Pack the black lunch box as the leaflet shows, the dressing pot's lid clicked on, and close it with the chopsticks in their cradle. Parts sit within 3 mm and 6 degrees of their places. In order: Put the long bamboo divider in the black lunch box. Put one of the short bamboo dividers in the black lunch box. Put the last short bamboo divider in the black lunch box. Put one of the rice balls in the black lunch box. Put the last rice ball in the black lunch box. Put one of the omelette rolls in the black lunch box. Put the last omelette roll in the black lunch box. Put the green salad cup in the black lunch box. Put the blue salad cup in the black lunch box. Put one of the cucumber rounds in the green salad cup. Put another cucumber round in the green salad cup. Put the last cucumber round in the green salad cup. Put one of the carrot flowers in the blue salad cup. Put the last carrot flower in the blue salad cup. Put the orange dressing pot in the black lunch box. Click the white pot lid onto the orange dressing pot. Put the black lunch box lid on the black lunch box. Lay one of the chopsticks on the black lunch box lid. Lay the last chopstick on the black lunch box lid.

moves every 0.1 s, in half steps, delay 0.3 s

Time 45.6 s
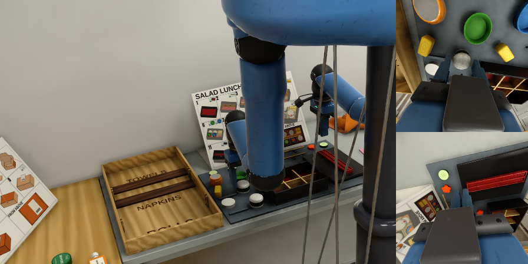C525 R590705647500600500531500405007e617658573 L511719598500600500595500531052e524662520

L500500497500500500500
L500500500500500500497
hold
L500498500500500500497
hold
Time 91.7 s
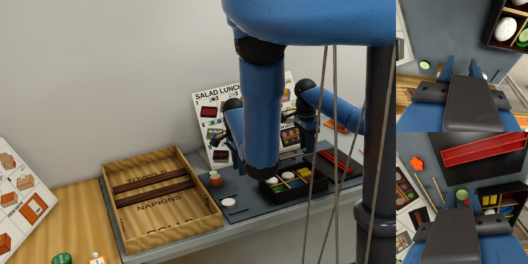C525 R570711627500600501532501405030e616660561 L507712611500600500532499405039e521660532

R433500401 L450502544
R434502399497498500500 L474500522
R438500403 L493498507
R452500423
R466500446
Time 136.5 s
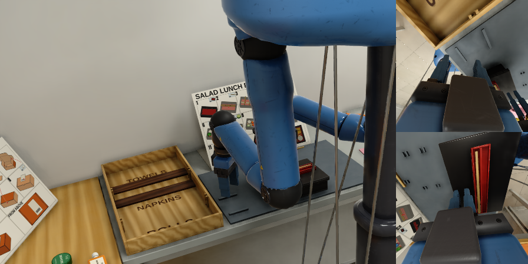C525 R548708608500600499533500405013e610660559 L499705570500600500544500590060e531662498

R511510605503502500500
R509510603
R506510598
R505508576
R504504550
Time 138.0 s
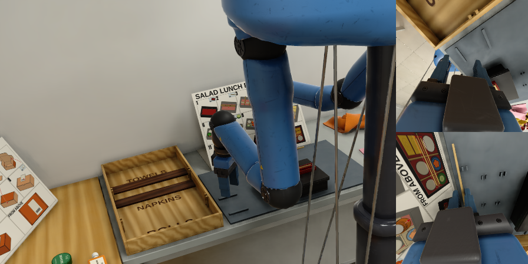C525 R552718656500600500532500405016e596643591 L499706570500600500544500590060e531662498

hold
hold
R501500499500500500484
hold
hold
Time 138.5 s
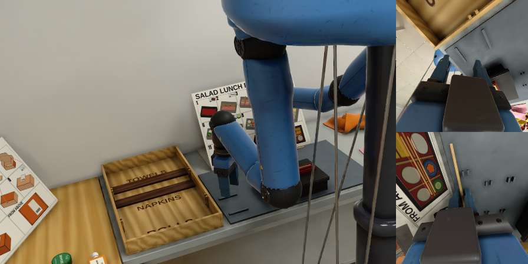C525 R553725656500600500532500405016e595641593 L499705570500600500544500590060e531662498

hold
hold
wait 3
R499476499
R497454489
R496452453
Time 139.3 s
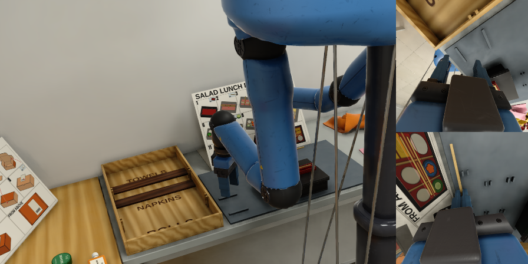C525 R553725656500600500532500405005e595642592 L499706570500600500544500590060e531662498

R495462415
R494470397
R492476390
R491478388
R492478390
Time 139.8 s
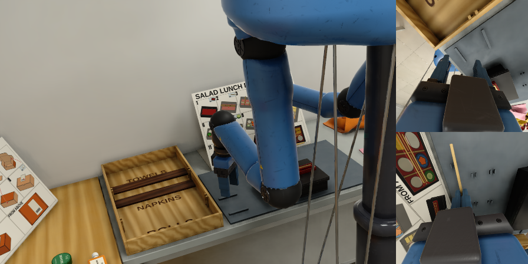C525 R552716646500600501532501405005e600650582 L499706570500600500544500590060e531662498

R492478390497498500500
R492480390
R491480391
R491480397
R493484419
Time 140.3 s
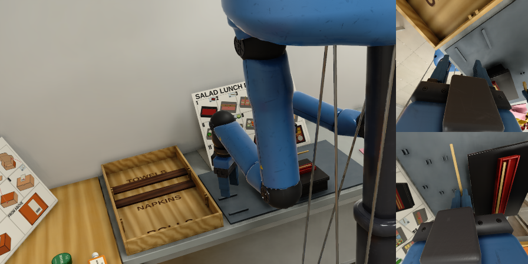C525 R550709616500600501532501405005e608659562 L499706570500600500544500590060e531662498

R496488445
R497494472
hold
hold
hold
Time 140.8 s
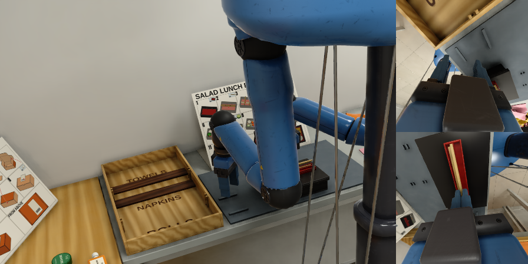C525 R548704592500600500532500405005e615662552 L499705570500600500544500590060e531662498

R503512500
R503524500
R503522500
R503512500500500500510
R500504500500500500508
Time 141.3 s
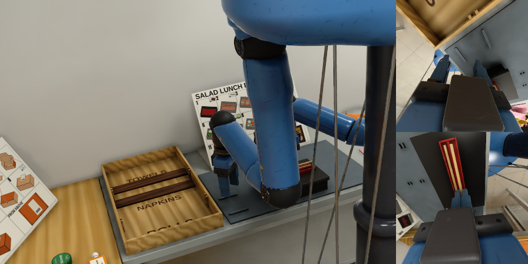C525 R548705591500600500532500405005e615662551 L499706570500600500544500590060e531662498

hold
R500500500
hold
hold
hold
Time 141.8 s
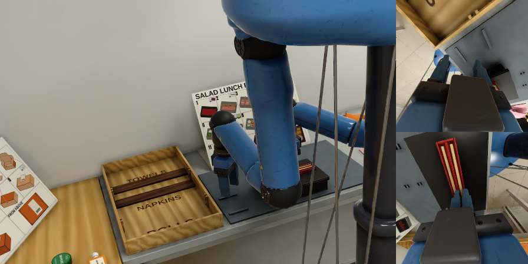C525 R548708591500600500532500405014e616662551 L499706570500600500544500590060e531662498

hold
R500492500
R506484503500492500540
R532482519500460500540
R562484534500428500540
R575486539500412500540
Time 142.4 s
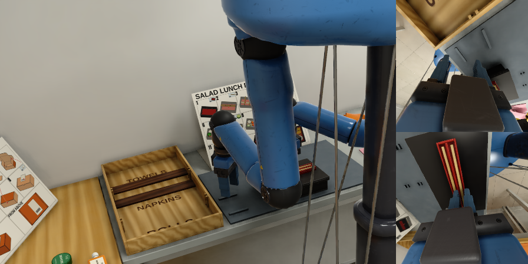C525 R548707591500600500533500406013e616662551 L499706570500600500544500590060e531662498

R577486542500408500540
R577486542501410499534
R576486540501410499500
R575488539501410499500
R576486540501410499500
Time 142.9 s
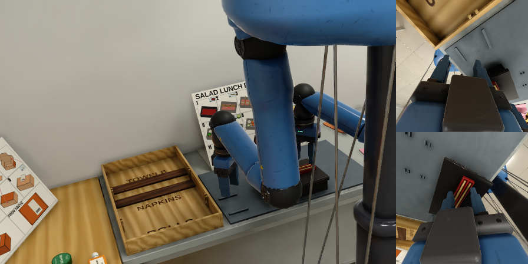C525 R566703601499600499587500452047e622663549 L500705570500600500544500590060e531662498

R577486542501410499500
R576486540501410499500
R572488539500414497500
R561488533500430497500
R542492523501450499500
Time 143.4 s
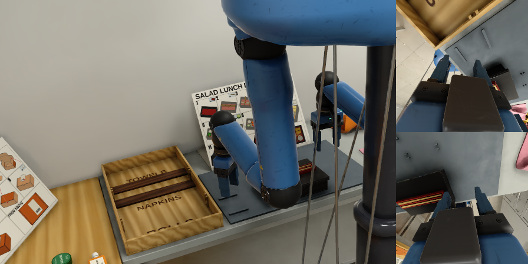C525 R587699612499600500594501535059e626663546 L499706570500600500544500590060e531662498

R520496511501474499500
hold
hold
R500500500500500500500
hold
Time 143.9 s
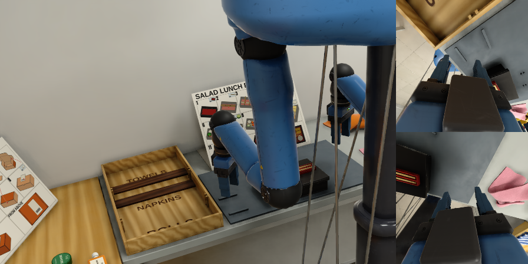C525 R599697618500600500567500575059e626663547 L499706570500600500544500590060e531662498

hold
hold
hold
hold
hold
hold
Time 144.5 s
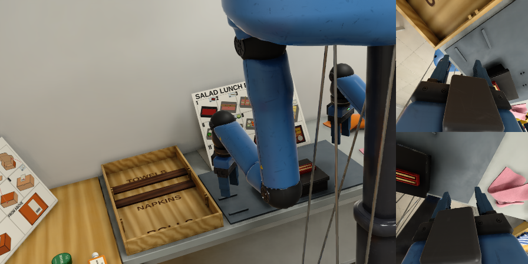C525 R599697618500600500567500575059e626663547 L499705570500600500544500590060e531662498

hold
hold
hold
hold
hold
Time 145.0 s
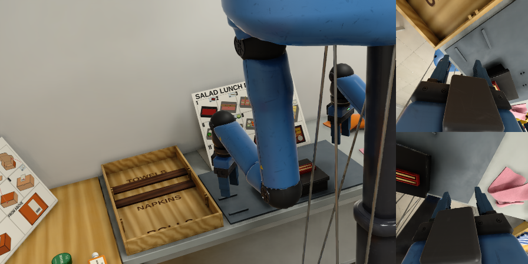C525 R599697618500600500567500575059e626663547 L499705570500600500544500590060e531662498

done
